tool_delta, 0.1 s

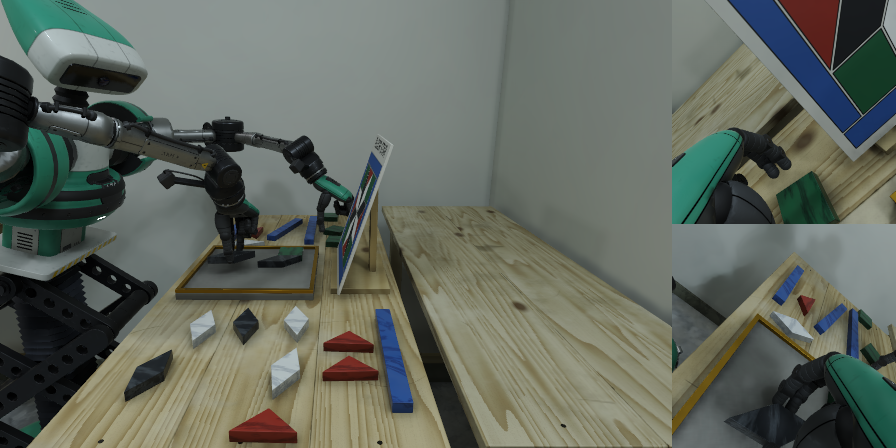R -214 300 838, 0 100 0, 0 0 100, 33, tips 14 23 124, 23 70 126, 6 71 125, -10 42 56, -22 41 51. L 5 310 1059, -1 100 0, -99 -1 14, 64, tips 15 -8 125, 24 -86 126, 6 -86 126, -10 -40 66, -22 -39 60. Base. Camera 1155, 0 27 96, 100 0 0

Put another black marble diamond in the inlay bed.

R500499500499500500485t501514497i499493498m500494498r500500500l500500500 L500500503501500500501t500500500i499500500m500500500r500500500l500500500 B500500500
